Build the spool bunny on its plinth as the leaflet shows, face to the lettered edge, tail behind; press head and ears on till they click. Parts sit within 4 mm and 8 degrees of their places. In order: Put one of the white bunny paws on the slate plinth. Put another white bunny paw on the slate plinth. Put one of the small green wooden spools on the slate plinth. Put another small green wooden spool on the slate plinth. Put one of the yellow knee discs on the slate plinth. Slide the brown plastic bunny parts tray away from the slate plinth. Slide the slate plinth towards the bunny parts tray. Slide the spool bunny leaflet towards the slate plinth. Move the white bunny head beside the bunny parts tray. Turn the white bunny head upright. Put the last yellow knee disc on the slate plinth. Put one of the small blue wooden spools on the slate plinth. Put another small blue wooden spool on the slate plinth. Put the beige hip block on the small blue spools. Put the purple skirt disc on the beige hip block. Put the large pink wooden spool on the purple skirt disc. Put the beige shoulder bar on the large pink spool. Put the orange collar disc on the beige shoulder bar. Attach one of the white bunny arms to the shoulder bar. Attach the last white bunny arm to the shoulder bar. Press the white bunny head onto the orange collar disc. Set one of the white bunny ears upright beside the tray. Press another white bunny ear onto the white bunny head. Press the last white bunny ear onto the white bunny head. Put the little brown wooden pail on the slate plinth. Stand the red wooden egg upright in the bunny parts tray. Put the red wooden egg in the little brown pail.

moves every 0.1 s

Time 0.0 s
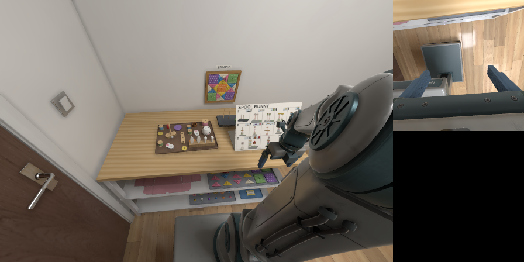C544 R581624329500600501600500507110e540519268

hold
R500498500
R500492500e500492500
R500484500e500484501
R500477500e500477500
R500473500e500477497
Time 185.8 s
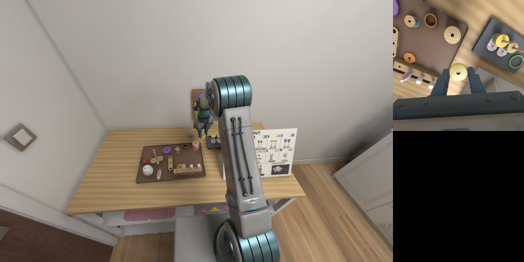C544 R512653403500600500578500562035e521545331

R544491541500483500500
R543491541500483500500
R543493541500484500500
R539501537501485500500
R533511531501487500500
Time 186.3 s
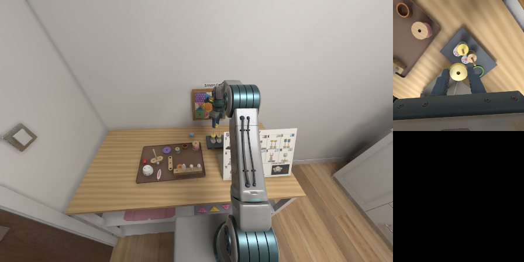C544 R533651423500600500558500581035e533556342

R520517519501492500500
R509518509500496500500
R502514502
R501509500
R500504500
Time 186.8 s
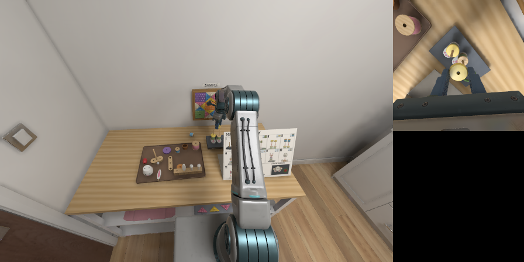C544 R537657427501600500553500585035e537563347

hold
hold
hold
hold
R508503501
R514508502
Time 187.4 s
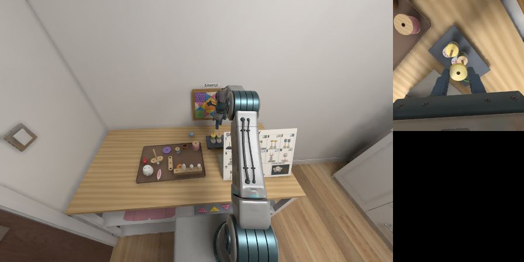C544 R539658427501600500554500584035e537563348

R514514502
R507517500
R503516500
R501512500e498505503
R501509500e497504502
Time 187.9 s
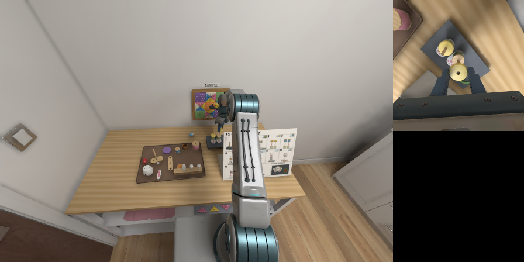C544 R541665428500600500554500584035e539567350

R499509499e498504502
R500513500e500507503
R500518500e500509505
R500523500e500512506
R500525499e500513507
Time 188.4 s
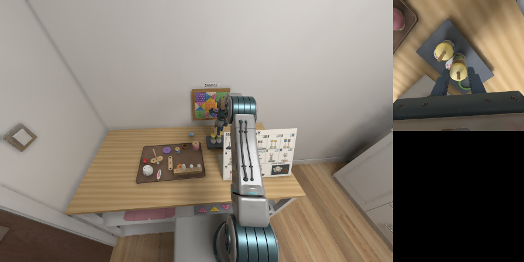C544 R542672428501600500554500584035e539571352

R500521499
R500515500
hold
R500503500
hold
R500500499
hold
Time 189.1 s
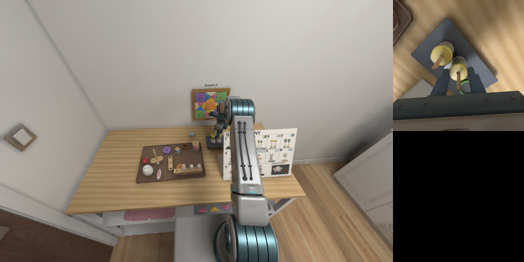C544 R542679428500600500554500584035e539574353

hold
R500500500500500500510
hold
hold
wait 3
R500495500
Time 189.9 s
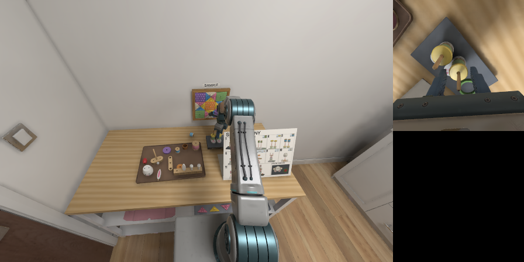C544 R542679428500600500554500584045e539574353

R500488500
R500477500
R499467500500500501500
R494457503501499502500
R485454505501498503500
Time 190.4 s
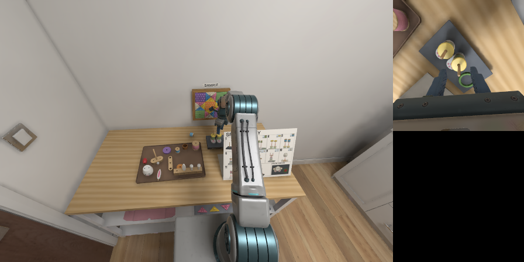C544 R541666428499600501553500585045e539568350

R469467510503497505500
R455487514504496507500
R449508516505494508500
R449520516504494508500
R450526515504494509500
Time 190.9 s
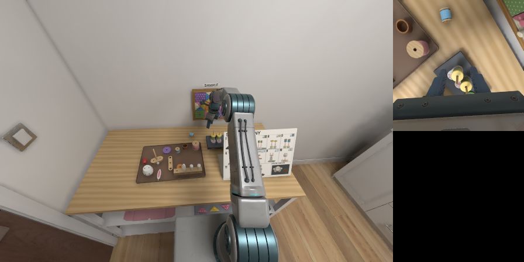C544 R520661434488599506546500589045e535569351

R450528515504495509500
R451529514505495509500
R451529514505495509500
R455528513504495508500
R462527511503495507500
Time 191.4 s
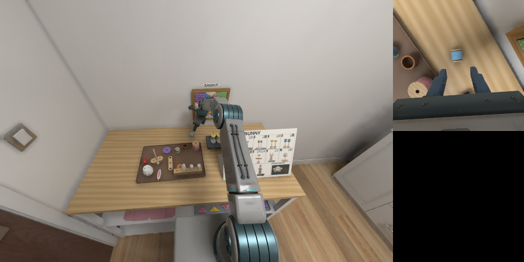C544 R496675441473596511538500593045e529584357

R475523507502497505500
R489519503
R497512501501500501500
R499507501
R499503500
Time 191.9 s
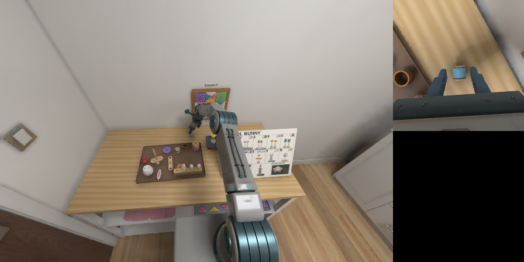C544 R489684443468594512535500594045e527592359

R500501500
hold
hold
hold
R501507499
R501514499
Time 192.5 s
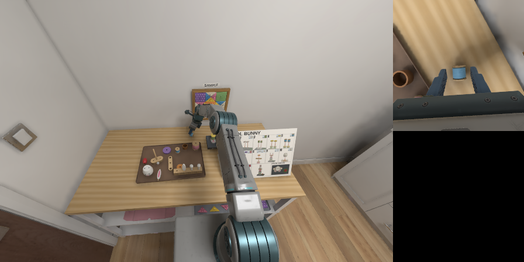C544 R489685443468594512535500594045e527593360

R501520499
R501521500
R500519500
R500514500
R500507500
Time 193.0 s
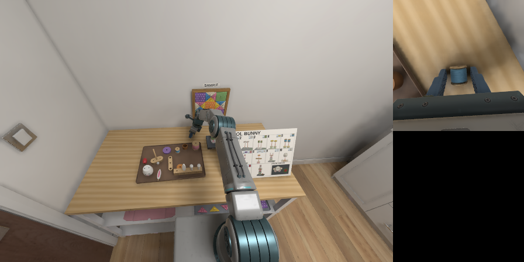C544 R489694443468594512535500594045e527599361

R500502500
R500500500
R500500500500500500460
R500500500500500500460
R500500500500500500460
R500500500500500500490
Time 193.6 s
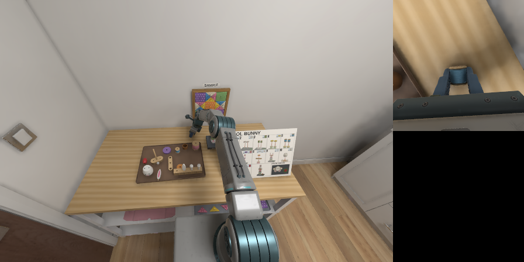C544 R489695443468594512535500594029e527600361

R500500500500500500490
R500500500500500500490
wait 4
R500496500
R500492500
R500487500
R501485499
R505481498498499496500
